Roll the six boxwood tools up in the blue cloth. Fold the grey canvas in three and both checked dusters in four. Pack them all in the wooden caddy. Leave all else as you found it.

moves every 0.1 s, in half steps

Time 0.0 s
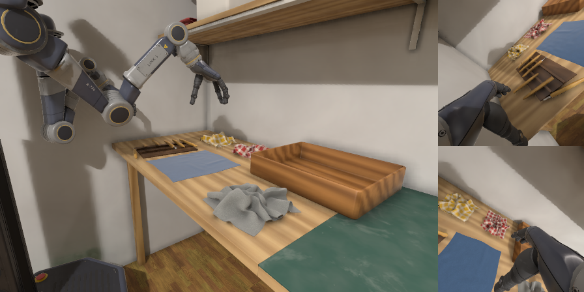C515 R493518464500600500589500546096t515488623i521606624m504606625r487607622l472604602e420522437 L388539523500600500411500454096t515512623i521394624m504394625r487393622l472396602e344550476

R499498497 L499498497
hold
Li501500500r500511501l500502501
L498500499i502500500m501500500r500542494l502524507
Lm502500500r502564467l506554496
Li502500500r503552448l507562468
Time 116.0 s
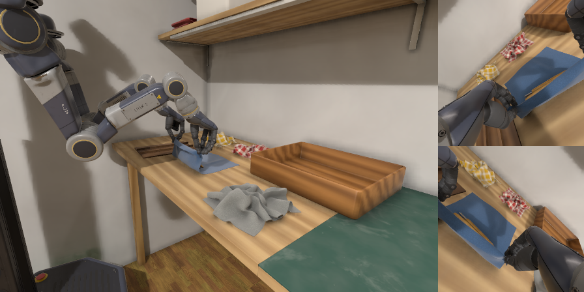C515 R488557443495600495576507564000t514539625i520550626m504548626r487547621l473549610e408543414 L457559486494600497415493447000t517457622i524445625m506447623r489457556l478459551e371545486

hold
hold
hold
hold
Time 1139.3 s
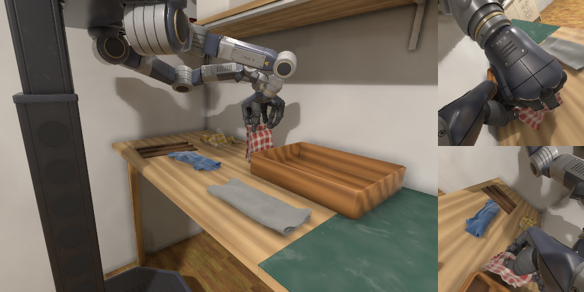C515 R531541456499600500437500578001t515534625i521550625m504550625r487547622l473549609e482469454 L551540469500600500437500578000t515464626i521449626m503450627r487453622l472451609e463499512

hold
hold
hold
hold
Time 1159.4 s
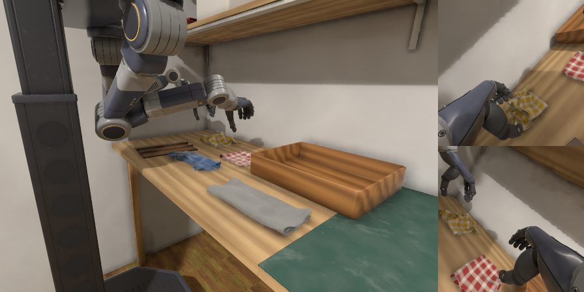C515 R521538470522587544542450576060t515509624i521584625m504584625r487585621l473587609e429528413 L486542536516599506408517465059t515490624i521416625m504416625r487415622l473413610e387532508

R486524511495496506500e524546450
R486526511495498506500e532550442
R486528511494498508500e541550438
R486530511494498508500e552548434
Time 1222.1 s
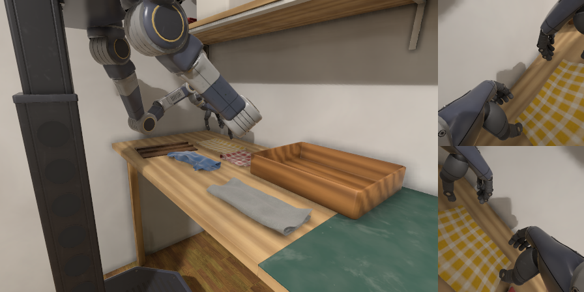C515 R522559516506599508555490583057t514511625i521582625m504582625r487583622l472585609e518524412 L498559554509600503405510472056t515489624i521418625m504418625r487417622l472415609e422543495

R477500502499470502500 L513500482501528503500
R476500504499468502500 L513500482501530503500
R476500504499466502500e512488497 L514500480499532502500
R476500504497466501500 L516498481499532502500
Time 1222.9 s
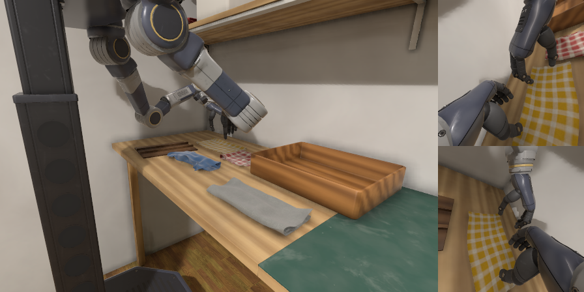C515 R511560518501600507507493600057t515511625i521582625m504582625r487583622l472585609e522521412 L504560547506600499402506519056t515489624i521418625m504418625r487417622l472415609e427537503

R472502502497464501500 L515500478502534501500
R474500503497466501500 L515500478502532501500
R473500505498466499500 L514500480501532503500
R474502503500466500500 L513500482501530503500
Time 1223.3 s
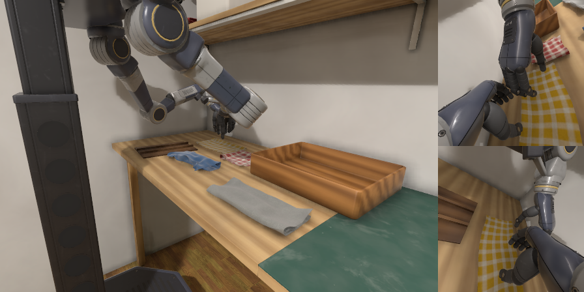C515 R505561520500600504480496598057t515511625i521582625m504582625r487583622l472585609e522518415 L508561543504600498410504543056t515489624i521418625m504418625r487417622l472415609e431533508

R476500504500468500500 L513502482500528500500
R479500503498470499500 L513502482500528500500
R479502503498472499500 L513502482501528503500
R479504501498474499500e496486522 L512502484502524501500
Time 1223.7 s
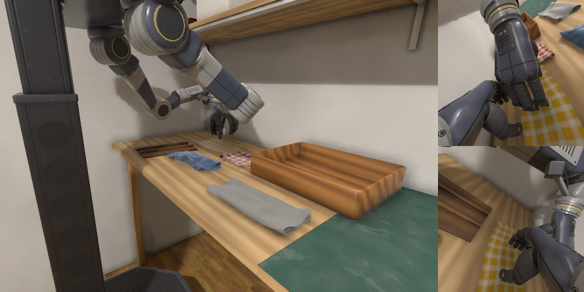C515 R500562521499600503458497590057t515511625i521582625m504582625r487583622l472585609e520516420 L511561539502600498422503562056t515489624i521418625m504418625r487417622l472415609e436528511

R481502502498476499500 L510500485502522501500
R484502501498478499500 L509502486502520501500
R487502500500482500500 L508502488502518501500
R489504499500486500500 L505504489500514500500
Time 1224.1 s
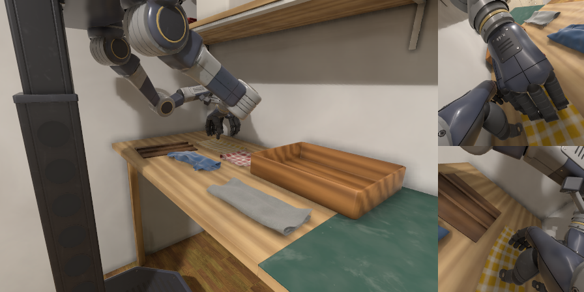C515 R496562522499600502443498582057t515511625i521582625m504582625r487583622l472585609e519514424 L513562537501600499432502573056t515489624i521418625m504418625r487417622l472415609e439525512

R489504499500488500500 L504502491500510500500
R492504498500492500500 L503502493500508500500
R496504498500494500500 L501504494
R497510496 L500510496502502501500
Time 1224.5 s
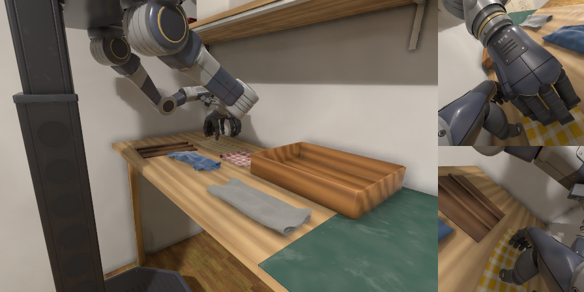C515 R495564522499600502437498578057t515511625i521582625m504582625r487583622l472585609e517514426 L514563536501600498437502577056t515489624i521418625m504418625r487417622l472415609e441524513

R499518497 L499518497
R499526497 L499526497
R499530497 L499530497
R501530498 L499530497
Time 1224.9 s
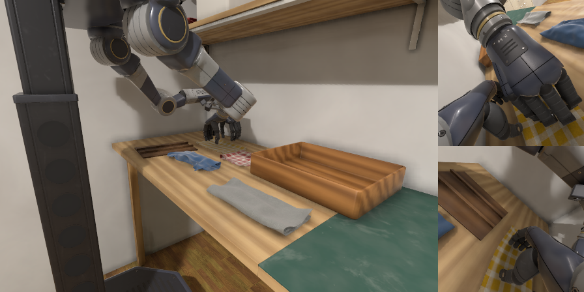C515 R495569522499600501437498578057t515511625i521582625m504582625r487583622l472585609e515515426 L514569536501600499437501578056t515489624i521418625m504418625r487417622l472415609e441525512

R500526496 L499526497
R499520497 L499520497
R499514497 L499514497
R499510497499500497500 L499510497
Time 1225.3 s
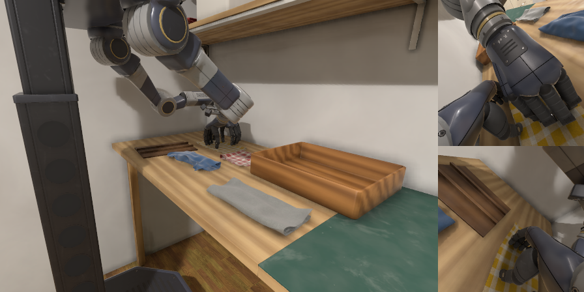C515 R495574522499600502437498578057t515511625i521582625m504582625r487583622l472585609e514517426 L514574536501600499437501578056t515489624i521418625m504418625r487417622l472415609e441525511

R499508497 L499506497
L499502497502500501500
hold
Rt501500500 L501500498
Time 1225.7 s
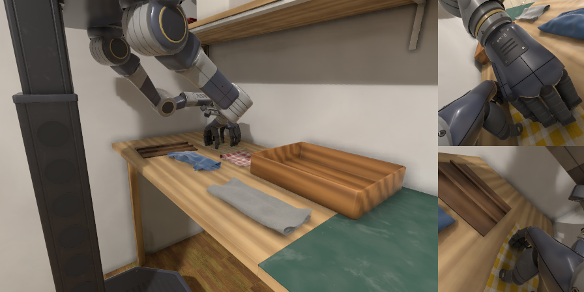C515 R495575522500600501437500578057t515511625i521582625m504582625r487583622l472585609e513517427 L514575536500600499437501578056t515489624i521418625m504418625r487417622l472415609e441525511

hold
Lt500501500m500499500
Rt500505500i500495500m500495500r500495500l500496500 Lt500494500i500505500m500505500r500505500l501504500
hold
Ri500495500m500495500r500495500l500496500 Li500505500r500505500l500504500
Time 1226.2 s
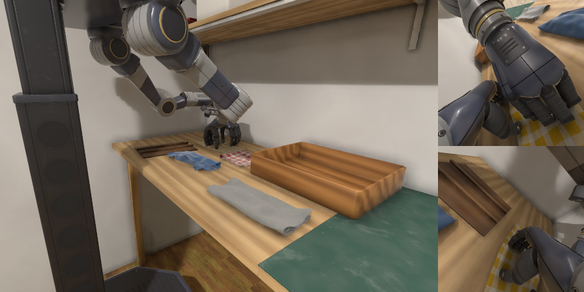C515 R495575522500600501437500578052t515512625i521579625m504578625r487579622l472582610e513517427 L514575536500600500437501578048t515485624i521421625m504422625r487421622l473419610e441525511

Rt500505500i500495500m500495500r500495500l500496500 L499500497t500496500i500505500m500505500r500505500l500503500
Ri500495500m500495500r500495500l500496500 Lt500496500i500505500m500505500r500505500l500503500
Rt500505500i500495500m500495500r500494500l500496500 Lm500505500r500505500l500503500
Rt500505500i500495500m500495500r500494500l500496500 Lt500496500i500504500m500505500r500505500l500503500
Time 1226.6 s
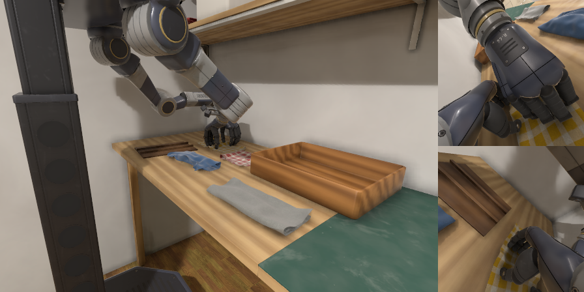C515 R495575522500600501437500578044t515514625i521573625m504573625r487573622l472577609e513517427 L514575536500600500437501578040t515482624i521426625m504427625r487427622l473422610e441525511

Rt500505500i500495500m500495500r500494500l500496500 Lt500496500i500504500m500505500r500505500l500503500
Rt500505500i500495500m500495500r500494500l500496500 Li500504500m500505500r500505500l500503500
Rt500506500i500495500m500495500r500494500l500496500 Lt500496500i500504500m500505500r500505500l500504500
Rt500506500i500495500m500495500r500494500l500495500 Lt500496500i500504500m500505500r500505500l500504500
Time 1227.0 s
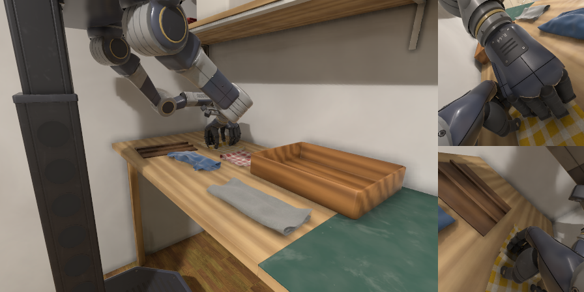C515 R495575522500600501437500578035t514517625i521568625m504567625r487565622l472572610e513517427 L514575536500600500437501578032t515479624i521430625m504433625r487433622l472426610e441525511

Rt501507500i500495500m500495500r500494500l500495500 Lt500496500i500505500m500505500r500505500l500504500
Rt501507500i500495500m500495500r500494500l500495500 Lt500496500i500505500m500505500r500505500l500504500
Rt501507500i500494500m500494500r500494500l500494500 Lt500495500i500505500m500505500r500505500l500505500
Rt500507500i500494500m500494500r500494500l500494500 Lt500495500i500505500m500505500r500506500l500505500
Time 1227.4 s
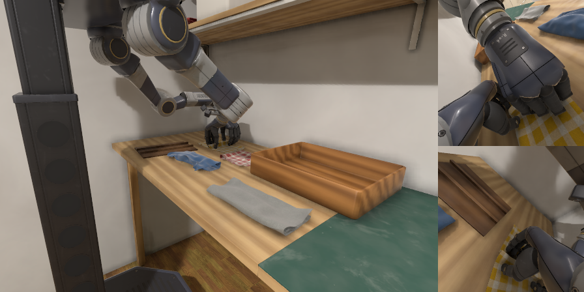C515 R495575522500600501437500578024t515523625i521562626m504560626r487558622l472565610e513517427 L514575536500600500437501578022t515474624i521436625m504439625r487439622l472432610e441525511

Rt500508500i500494500m500494500r500494500l500494500 Lt500495500i500505500m500505500r500506500l500506500
Rt500508500i500494500m500494500r500494499l500494500 Lt500495500i500505500m500505500r500506500l500506500
Rt501509499i500493499m500494499r500494499l500494500 Lt500495500i500505500m500505500r500506500l500506500
Rt501509499i500493499m500494499r500494500l500494500 Lt500495500i500506500m500505500r500506500l500506500
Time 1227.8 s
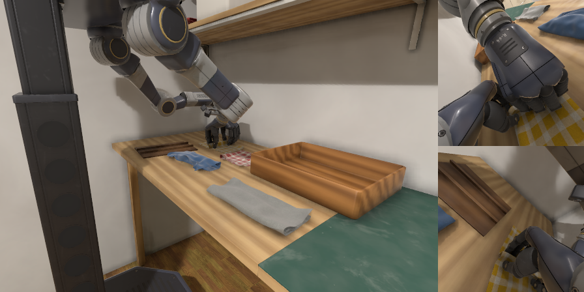C515 R495575522501600501437500578009t515530625i521554626m504553625r487551621l472558610e513517427 L514575536500600500437501578011t515470625i521441626m504445625r487447622l472439610e441525511

Rt501509499i500494499m500494500l500494500 Lt500494500i500506500m500505500r500506500l500506500
Ri500495500l500494500 Lt500494500i500506500m500506500r500506500l500506500
Rt500507500i500496500m500496500l501494500 Lt500494500i500507500m500506500l500506500
Rt500504499m500498499 Lt500492499i500507498l500506500
